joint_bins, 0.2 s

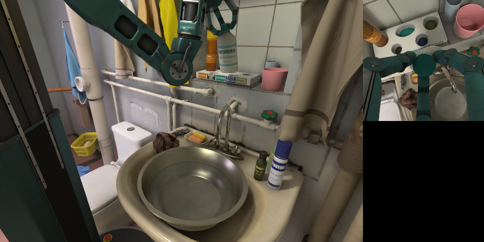R joints -19 42 130 50 -102 142, 500 266 605, 50 42 -75, 11 -90 -43, 28, tips 0 -21 153, 20 12 152, -19 11 152. Torso joints 781. Base. Camera 331 -455 577, 1 91 -42, 100 -2 -1

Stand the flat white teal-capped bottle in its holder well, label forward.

98 147 101 89 120 143 22 128 128 128 128 128 128 128 128 128 128 128 128 128
